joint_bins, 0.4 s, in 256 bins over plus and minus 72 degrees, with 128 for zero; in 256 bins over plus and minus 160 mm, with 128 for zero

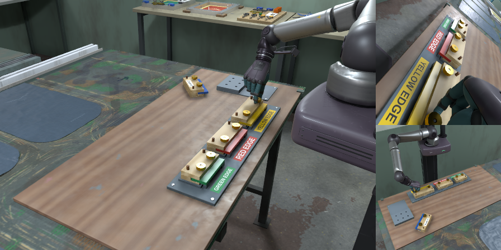R joints 76 86 65 76 138 -78 67, 435 -248 58, 0 0 -100, -14 99 0, 12, tips 16 28 124, 16 65 126, 6 45 62, -10 43 56, -22 42 51. Torso joints 775. Base. Camera -96 808 602, 55 -67 -50, -77 -64 1

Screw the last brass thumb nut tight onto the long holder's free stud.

108 126 126 120 108 96 75 52 128 124 128 128 133 128 128 128 134 128 127 133 128 127 132 129 128 128 128
